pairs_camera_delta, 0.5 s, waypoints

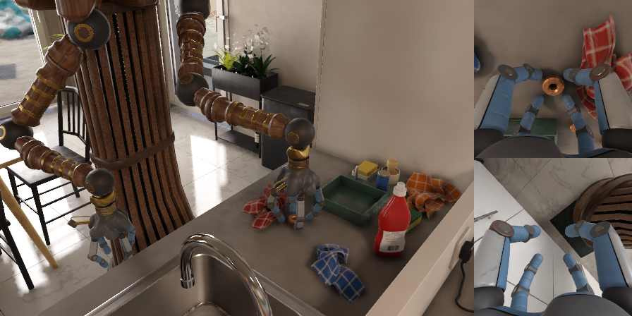R -397 318 1328, 3 88 48, 60 -40 69, 70, tips 0 -45 179, 45 0 179, 0 45 179, -45 0 179. L 178 179 1236, 3 87 48, -100 4 -2, 61, tips 0 41 179, 41 0 178, 0 -40 179, -41 0 179. Base. Camera 1686, -3 -88 -48

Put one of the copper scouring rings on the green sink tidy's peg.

R: position x=+0 y=+0 z=+0 rotation rx=+0.0 ry=-0.1 rz=+0.1 grip=+1 thumb thumb_x=+0 thumb_y=+0 thumb_z=+0 index index_x=+0 index_y=+0 index_z=+0 middle middle_x=+0 middle_y=+0 middle_z=+0 ring ring_x=+0 ring_y=+0 ring_z=+0 | L: position x=+0 y=+3 z=+2 rotation rx=-0.1 ry=+0.0 rz=+0.0 grip=-11 thumb thumb_x=+0 thumb_y=-7 thumb_z=+0 index index_x=-4 index_y=+0 index_z=+0 middle middle_x=+0 middle_y=+6 middle_z=+0 ring ring_x=+4 ring_y=+0 ring_z=+0 | base forward=+0 left=+0 turn_left=+0.0
